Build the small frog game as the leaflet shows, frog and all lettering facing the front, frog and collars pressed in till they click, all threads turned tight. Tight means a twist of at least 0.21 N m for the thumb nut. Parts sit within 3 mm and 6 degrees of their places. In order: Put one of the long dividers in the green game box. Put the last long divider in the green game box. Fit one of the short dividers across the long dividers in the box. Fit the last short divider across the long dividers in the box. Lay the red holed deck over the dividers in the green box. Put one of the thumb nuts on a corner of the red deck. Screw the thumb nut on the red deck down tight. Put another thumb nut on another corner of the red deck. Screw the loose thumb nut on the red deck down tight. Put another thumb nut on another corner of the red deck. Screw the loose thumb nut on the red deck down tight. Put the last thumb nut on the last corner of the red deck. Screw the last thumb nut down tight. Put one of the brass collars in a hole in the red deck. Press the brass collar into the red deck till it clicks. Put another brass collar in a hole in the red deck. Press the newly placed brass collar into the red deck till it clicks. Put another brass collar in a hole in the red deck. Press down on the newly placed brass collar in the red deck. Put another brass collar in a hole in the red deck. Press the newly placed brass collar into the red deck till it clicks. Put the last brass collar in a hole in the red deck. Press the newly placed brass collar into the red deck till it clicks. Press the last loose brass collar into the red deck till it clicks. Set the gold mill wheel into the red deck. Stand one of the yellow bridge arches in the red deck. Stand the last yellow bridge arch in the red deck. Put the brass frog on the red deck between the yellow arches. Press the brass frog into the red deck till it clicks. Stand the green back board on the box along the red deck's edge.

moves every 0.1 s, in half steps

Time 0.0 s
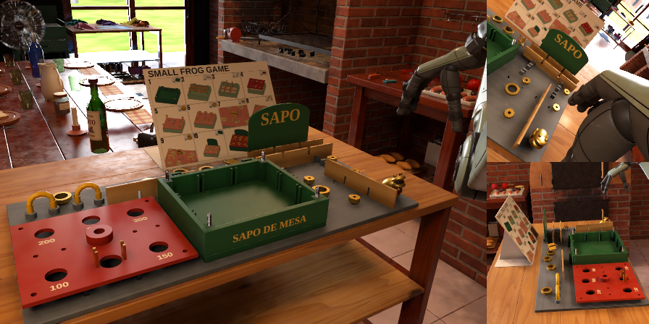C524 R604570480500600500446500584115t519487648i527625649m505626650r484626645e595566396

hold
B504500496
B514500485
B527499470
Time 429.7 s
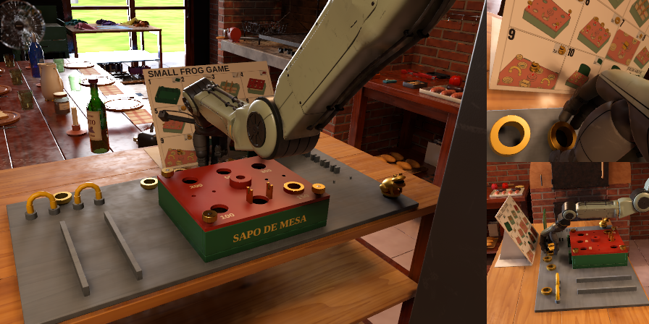C524 R478624522500600500517500599042t520524649i531585650m508586650r487548580e517558416

R500502498t500499500m500495500
Rt500503499i500496499m500498499
Rt501512498i499491498m500495498r500500497
Rt501520496i499489498m500492497r500500496
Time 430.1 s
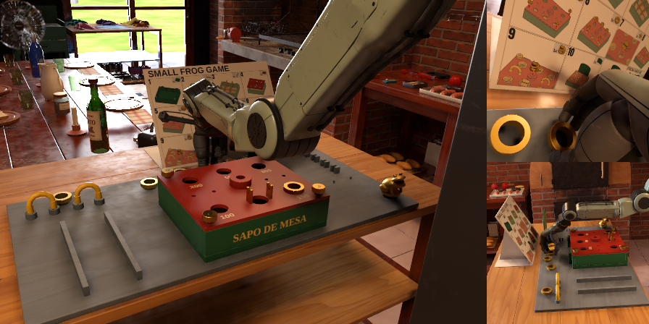C524 R478624522500600501517499599039t520525648i531583650m508583650r487548579e517558416

Rt501517497i499491498m500493498
R500496500t501517497i499490498m500493498r500500497
R500480500r500500497
R500456500r500500497
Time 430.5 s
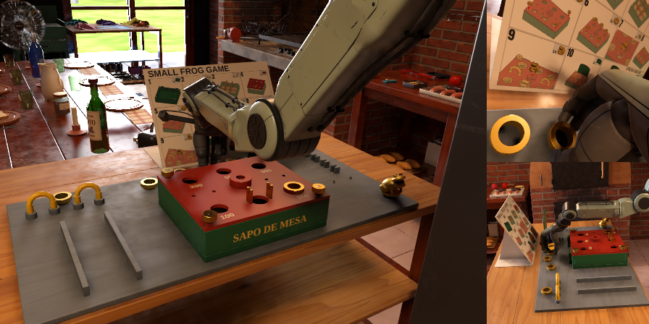C524 R478623522500600501517499599038t519526649i531583650m508583650r487548574e518558416

R503432494r500501497
R506420485500502500500t502518496m500492497r500501497
R513434465498514500500t502521495i498489497m500491497r500501497
R519454446498526500500t502523494i498487497m500490496r500501497
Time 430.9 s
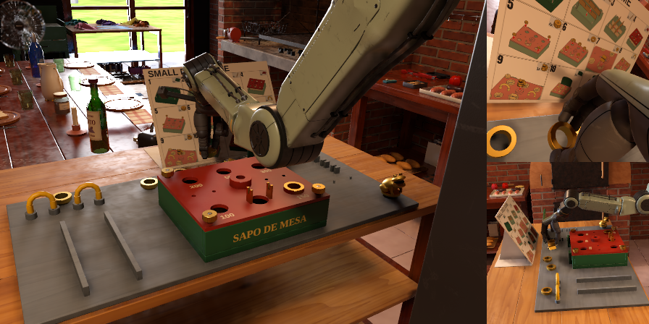C524 R479608518499600501522499598038t519526648i531583650m508583650r487550570e519561412

R523466432498530498500t503524494m499489497
R526468423498532498500r500501498
R529466419498534500500r500502499
R529466419498534500500
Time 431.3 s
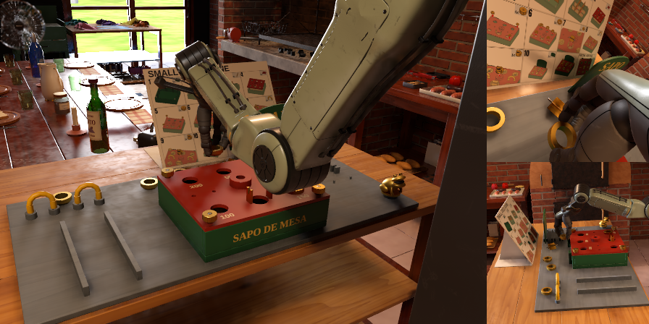C524 R485600502499600501544499590037t520526648i531583650m507582650r487551568e520567402

R528470423498534498500
R525476431496530498500
R517500450496520499500
R510526471498512500500
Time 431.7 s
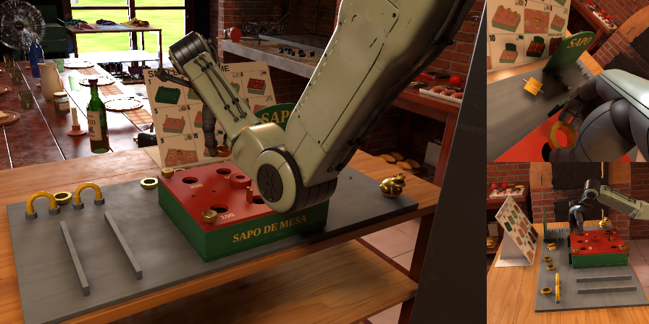C524 R490596487499600501562500578037t520526648i531583650m507582650r487552568e522571395

R505534489498506498500
R502528498
R500516500
hold
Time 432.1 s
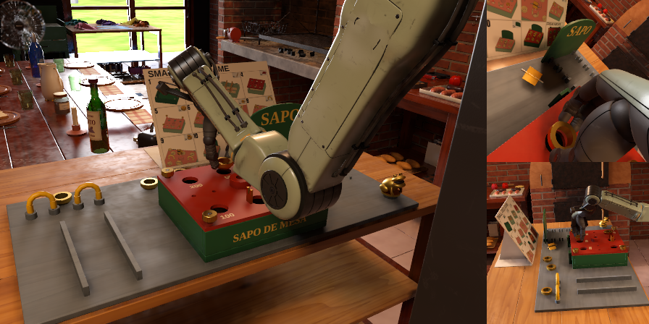C524 R491602486500600500564500577037t520526648i531583650m507582650r487552568e523572393

hold
hold
Rt501524494
R500504500
R502510500
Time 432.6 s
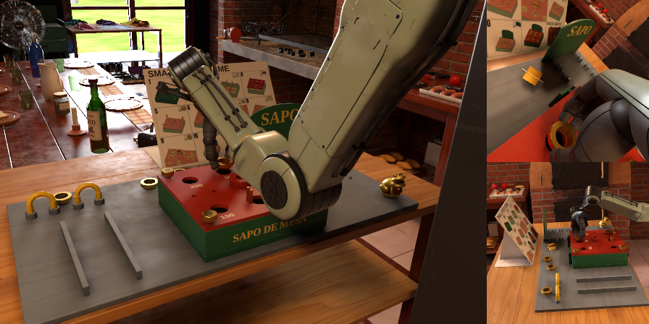C524 R491602486500600500564500577037t520526648i531583650m507582650r487552568e523572393

R502514500
R502512500
R500510500
R500506500
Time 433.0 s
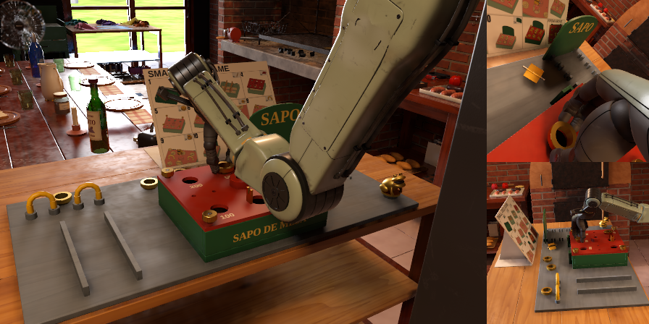C524 R491605486500600500564500577037t520526648i531583650m507582650r487552568e523572393

R500502500
R500500500
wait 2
Rt500512498i499493499m500495499
R500496500t500499500i500499500m500499500
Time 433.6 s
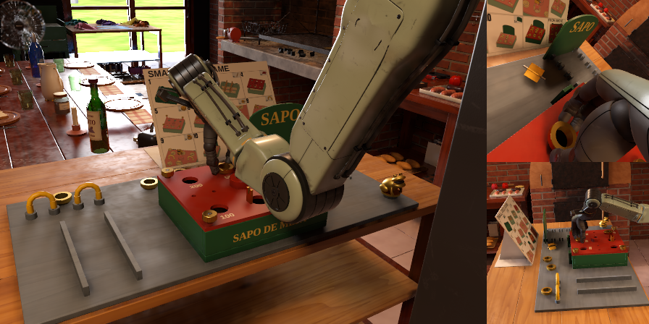C524 R491606486500600500564500577038t520526648i531583650m507582650r487552568e523572393

Ri500501500m500501500
R500496500
Rt500501500i500501500m500501500
R500498500t500499500i500501500m500501500
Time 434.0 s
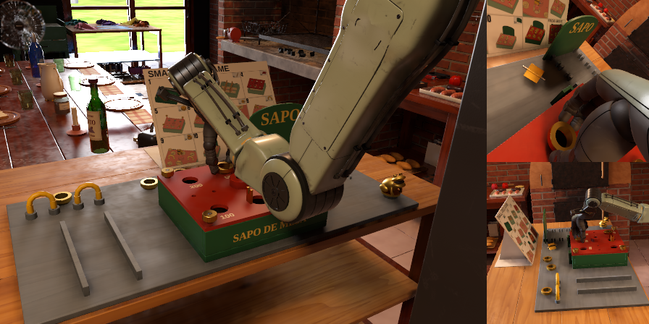C524 R491605486500600500564500577042t520524649i531585650m507584650r487552568e523572393

Rt500496500i500505500m500505500r500500501
Rt500494500i500507500m500508500r500498505
Rt500497500m500506499r500499506
R500498500t500505500i500494499m501494499r500497510
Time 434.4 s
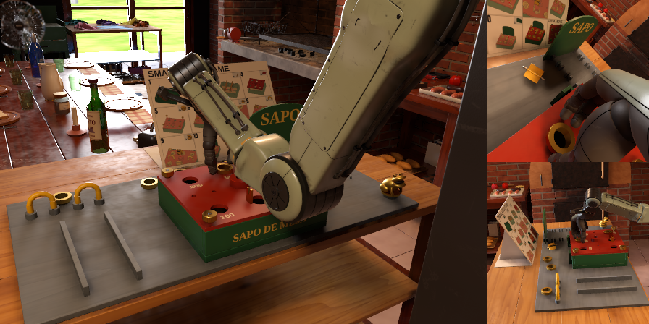C524 R491605486500600500564500577053t519519649i531591651m507591650r487551572e523572393

R496492498t500507500i500493500m501494500
R495486495t500506500i500494500
R497486496t500505500i500494500m500496500
R500490500t500504500i500493500m500494500
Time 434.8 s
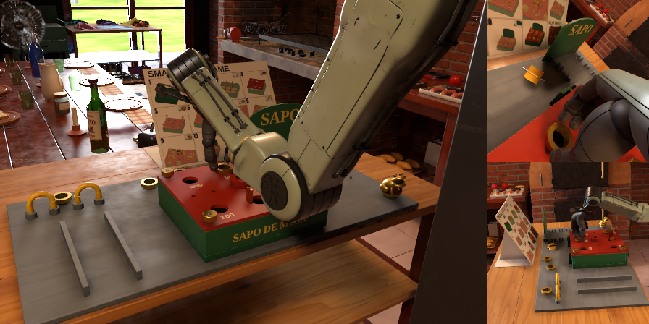C524 R490602485500600500564500577038t520527649i531583650m508584650r487548579e523572393

Rt500504500i500494500
Rt500504500i500494500m500495500
R500500498t500505500i500494500m500494500
R500498498t500505500i500494500
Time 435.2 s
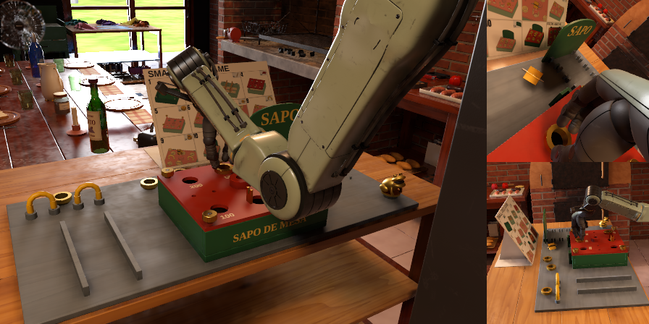C524 R491602486500600500564500577027t520531649i531576650m508578650r487548579e523572393

Rt500505500i500493500m500494500
Rt500505500i500493500m500494500
Rt500505500i500493500m500494500
Rt499505500i500493500m500494500
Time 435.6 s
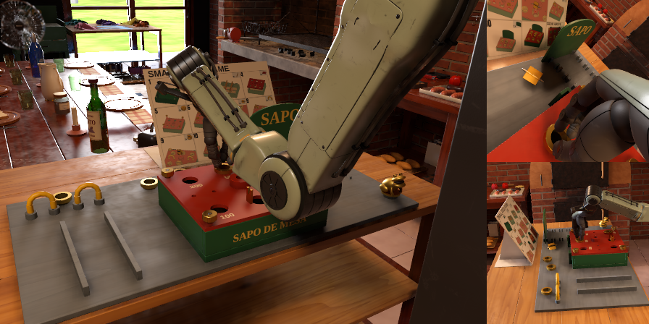C524 R491602485500600500564500577011t520538649i531566651m508569650r487548579e523572393

R500502500t499505500i500495499m500494500
R500506500t500505500m500494500
R500512500t500506500
R500516500t500506500
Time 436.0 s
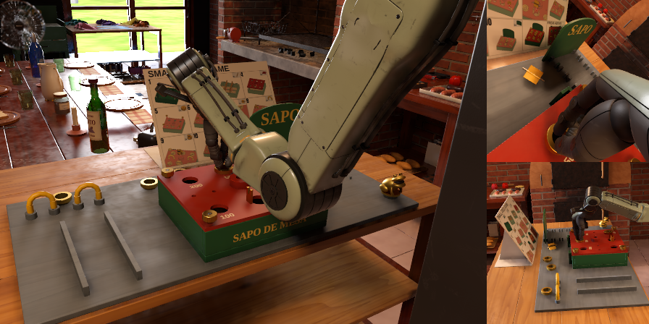C524 R491603485500600500564500577000t519544649i531561650m508562650r487548579e523572393

R500518500t500506500
R502526500t501510497i499496499m499496498
R502534500498500500500t502519493i497492497m499492496r500500497
R504540502t503525490i497490496m499490494r500500496
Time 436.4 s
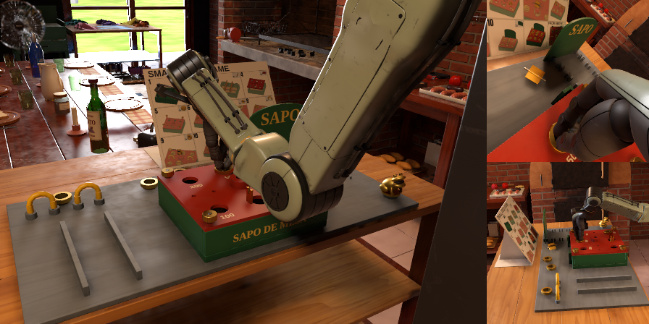C524 R490603485499600501564500577000t518548649i530559649m508561650r487548579e523572393

R506540503t505534484i496487494m498485491
Rr500500497
Rt505530486m497487492r500500497
Rt504525489i499491495m496490494r500500497
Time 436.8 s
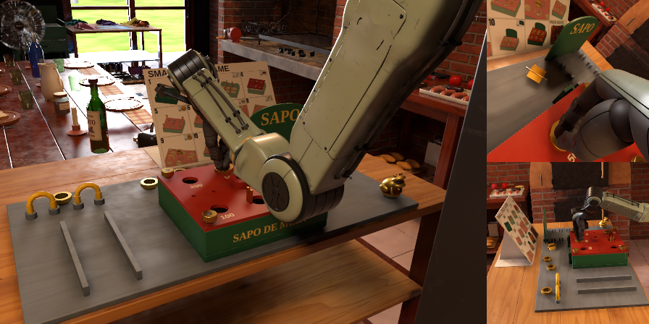C524 R489603485498600501564501577000t518549648i528558649m510560649r487549574e523572393

Ri499491496r500501497
Rt505532485i498488494m497487492r500501497
R510540503t507534484i497488494m499485491r500501497
R512544502r500501498
